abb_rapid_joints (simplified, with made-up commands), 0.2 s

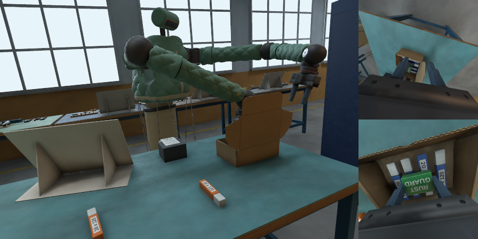R joints 90 21 -118 91 88 -62 82, 783 -9 864, 0 0 -100, 20 98 0, 67. L joints 87 39 -96 78 107 -82 -63, 892 222 1039, -19 -23 -95, 97 -19 -15, 50. Torso joints 791. Base. Camera 1352 -713 1203, -83 51 -22, 54 84 -10
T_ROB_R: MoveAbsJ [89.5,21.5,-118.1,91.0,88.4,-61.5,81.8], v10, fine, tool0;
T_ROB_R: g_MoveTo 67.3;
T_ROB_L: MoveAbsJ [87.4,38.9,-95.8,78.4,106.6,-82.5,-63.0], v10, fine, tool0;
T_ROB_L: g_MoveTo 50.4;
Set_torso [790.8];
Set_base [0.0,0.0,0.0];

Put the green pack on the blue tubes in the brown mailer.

T_ROB_R: MoveAbsJ [88.2,21.1,-118.5,90.0,87.4,-60.6,81.9], v100, fine, tool0;
T_ROB_R: g_MoveTo 57.7;
T_ROB_L: MoveAbsJ [87.4,39.0,-95.8,78.5,106.5,-82.5,-62.9], v10, fine, tool0;
Set_torso [791.8];
